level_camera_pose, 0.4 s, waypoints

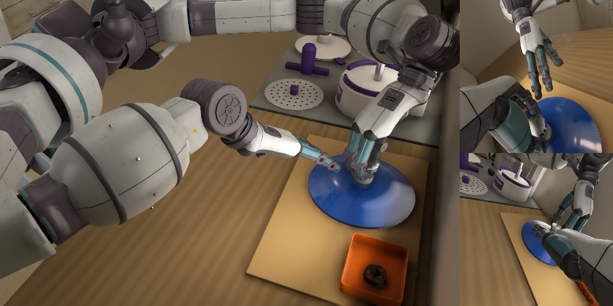R 76 608 638, 1 100 -1, 95 -1 31, 35, tips 73 128 92, 38 177 120, 6 190 126. L 271 588 686, 0 100 0, 72 0 69, 43, tips 21 -26 153, 30 -90 155, 6 -89 155. Base. Camera 676, 0 64 77, 100 1 0
R519652410501600499595499531035t500500500i500500500m500500500 L568647422500600500572500569043t500500500i500500500m500500500 B500500500

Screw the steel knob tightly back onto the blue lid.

Ri499499499 L568647422500600500541500591052t500506500i499493499m500493499
